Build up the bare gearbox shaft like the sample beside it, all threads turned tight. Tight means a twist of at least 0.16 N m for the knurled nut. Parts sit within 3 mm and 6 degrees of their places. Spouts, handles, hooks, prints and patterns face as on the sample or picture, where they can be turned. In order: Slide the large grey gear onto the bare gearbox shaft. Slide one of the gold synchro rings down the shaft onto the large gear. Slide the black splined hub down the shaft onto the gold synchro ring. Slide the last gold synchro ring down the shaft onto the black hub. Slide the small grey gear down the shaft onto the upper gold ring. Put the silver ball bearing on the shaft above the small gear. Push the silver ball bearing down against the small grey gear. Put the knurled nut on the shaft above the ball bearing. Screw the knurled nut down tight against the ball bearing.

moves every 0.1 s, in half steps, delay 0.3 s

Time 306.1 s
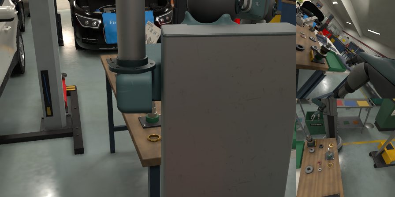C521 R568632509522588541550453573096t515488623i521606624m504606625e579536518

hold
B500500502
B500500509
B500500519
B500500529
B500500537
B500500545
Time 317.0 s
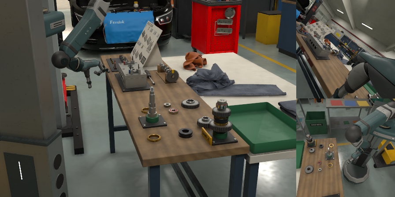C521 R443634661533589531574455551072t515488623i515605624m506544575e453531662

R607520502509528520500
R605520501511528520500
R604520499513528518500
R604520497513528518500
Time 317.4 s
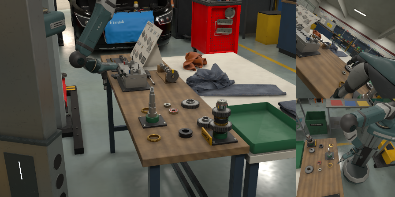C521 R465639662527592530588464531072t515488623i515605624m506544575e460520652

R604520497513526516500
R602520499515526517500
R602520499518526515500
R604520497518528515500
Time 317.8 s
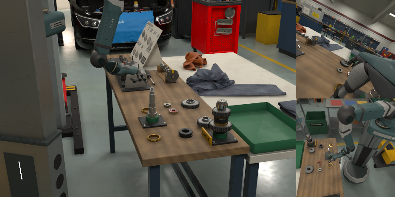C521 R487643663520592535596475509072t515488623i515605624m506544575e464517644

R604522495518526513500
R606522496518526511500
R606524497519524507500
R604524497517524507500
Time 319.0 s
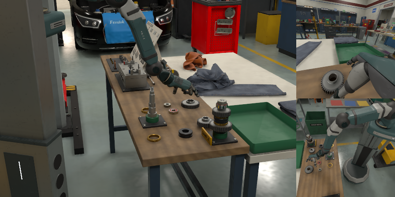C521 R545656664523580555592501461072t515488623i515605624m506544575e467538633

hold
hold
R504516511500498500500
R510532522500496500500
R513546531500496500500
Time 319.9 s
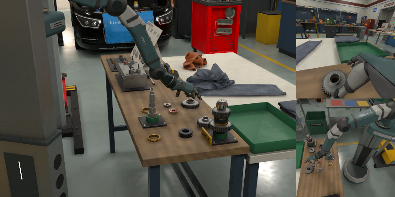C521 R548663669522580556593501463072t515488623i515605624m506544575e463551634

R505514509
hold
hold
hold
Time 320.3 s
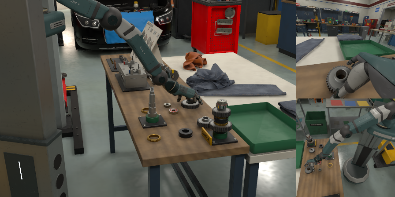C521 R549670673521580556594500465072t515488623i515605624m506544575e458561634

hold
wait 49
R500504500
R500510500e500510500
R500510500e502508500
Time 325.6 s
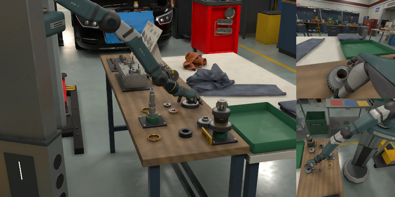C521 R550670673521580556594500465072t515488623i515605624m506544575e458562634

hold
hold
hold
hold
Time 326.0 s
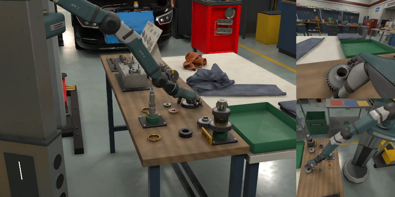C521 R550672673521580556594500465072t515488623i515605624m506544575e458564634

hold
R499496504t500502501i500498501
R499494506500498500500
hold
R498500502
hold
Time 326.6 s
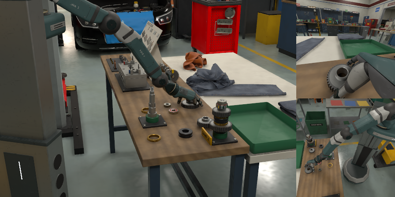C521 R550671674521580557594500465071t515488623i515605624m506544575e458563634

hold
Rt500506501i500495501
hold
Ri500494501
Rt500503500i500501500
Ri500501500
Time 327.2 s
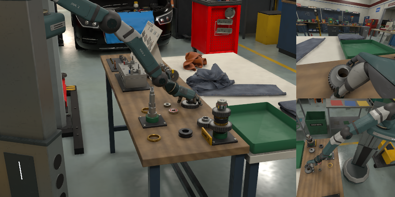C521 R549671674521580556594500465065t515492624i515601625m506544575e458562634

hold
Rt500501499
Rt500504500
Rt500505500
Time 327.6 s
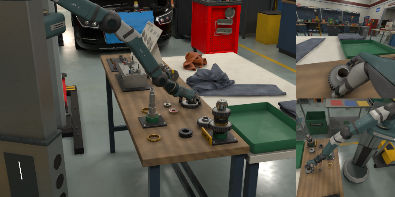C521 R549671674521580556594500465060t516497625i515601625m506544575e458562634

Rt500502500
Rt500514501i500483503m500500498
Rt501531499i501466502m500500497
R500496500t502544494i502453498m500500497
R496482497t502544494m500500497
R493460493500502500500t503545494i503456497m500500497
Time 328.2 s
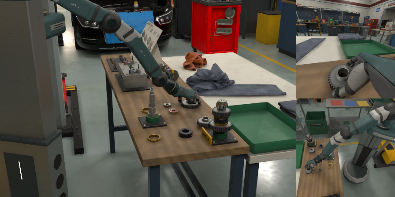C521 R550671674521580556594500465055t515500625i515598626m506544573e458562634

R483432479m500500497
R467414464500504500500t505545493m500500497
R453410452500506500500
R448418447500506500500m500500497
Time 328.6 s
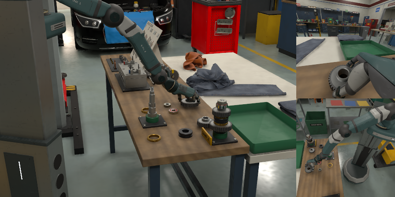C521 R548664672521580556594500465054t513501625i515596626m506544569e463550635

R443424444500506500500
R441426443500508500500m500500497
R439428441500508500500
R439430441500508500500
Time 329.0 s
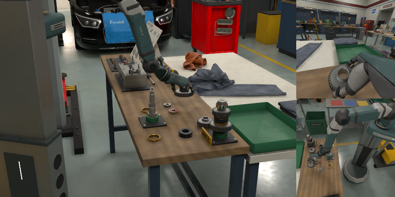C521 R537648661524580555592500460054t514501625i516596626m506544566e468525633

R437434439500510500500t506545494i502457497m500501498
R435438438500510500500
R432444436500510500500
R430452435500512500500
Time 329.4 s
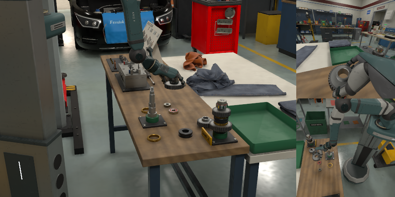C521 R524634648528580554589500455054t514501625i516596626m506544564e468507627

R428466433500514500500
R430480434500514500500
R444494444500512500500
R462502461500508500500
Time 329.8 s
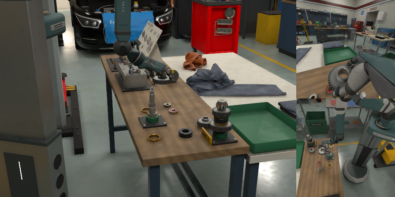C521 R511625636532580551586500448055t515500625i514596626m506545562e466498622

R479504480
R493500493500502500500
hold
hold
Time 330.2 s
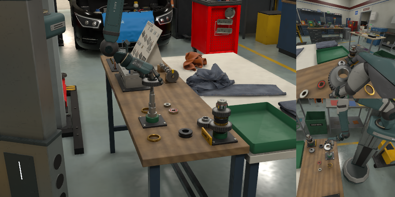C521 R501624625535580549581500442055t515500625i514596626m506545562e466497615

R500512500
R502530502
R500542502
R500546500
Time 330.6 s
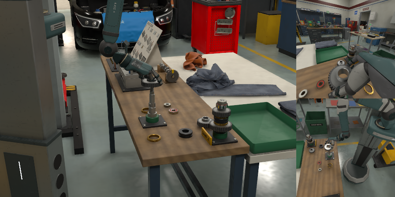C521 R501626625536580549581500442055t515500625i514596626m506545562e467498615

R498548500
R498548500
R498548500
R498550498
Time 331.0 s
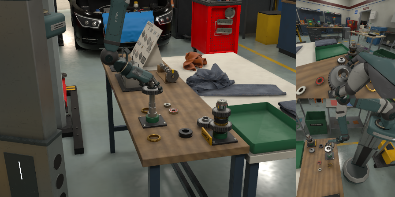C521 R501636626535580549581500442055t515500625i514596626m506545562e469509615

R498548498t503546493
R498548498
R498546500
R498542500
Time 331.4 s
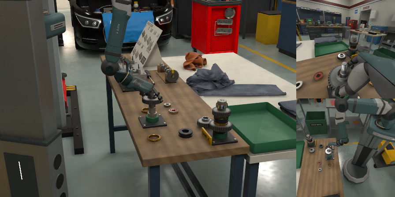C521 R501647626535580549581500442055t515500625i514596626m506545562e471520615

R498532500
R498522500
R500510500
hold
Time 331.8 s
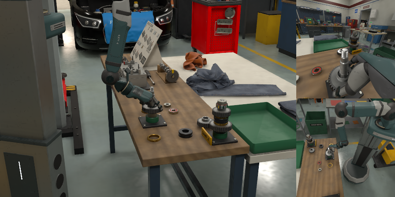C521 R501657625535580549581500442055t514501625i514596626m506545562e471530615

hold
R500500500t502523500i501478502
Rt499500500i501500500
R500498500t500498500i500502500
R498498498t500496500i500503500
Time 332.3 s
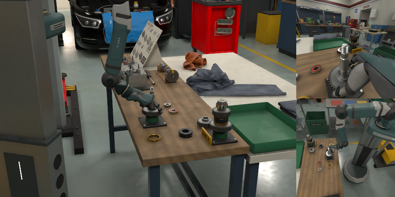C521 R501658625535580549581500442055t515501625i514596626m506545562e471531615

R490500488500502502500t500496500i500503499
R480500472500506502500
R472498449498512502500t500499500
R470496428495516503500t500498500m500500501
R474496413495518503500t500497500i500503499m500499506
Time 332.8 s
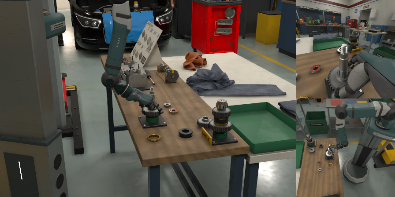C521 R500658624536580548580500441062t514495624i515600625m506545562e471531613

R484498404495520505500i500504499
R491500399495522505500t501499500m500500506
R497500398495522505500m500500506
R500500401495520505500i501502499m500500505
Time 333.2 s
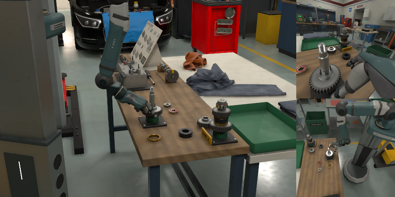C521 R494658608539582542573500431063t514492624i515597626m506544566e470530600

R501498407495518505500m500500504
R500496427495514503500m500500502
R501496447498510502500
R501498470
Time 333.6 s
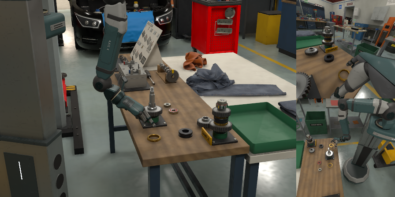C521 R494658587542585533562500421065t515492624i515600626m506544573e467528585

hold
hold
R498500500500500500500
hold
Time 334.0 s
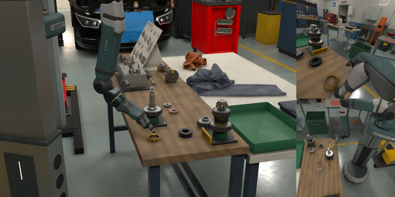C521 R495657578543586529557500418064t515492624i515598626m506544574e465527580

hold
R509516508500498500500t500510500i500494499
R518534515500496500500t500510502i500495501m500500499
R523544520500494500500t500503500i500501499m500500501
R525548520500492500500t500501499i500500499m500500501
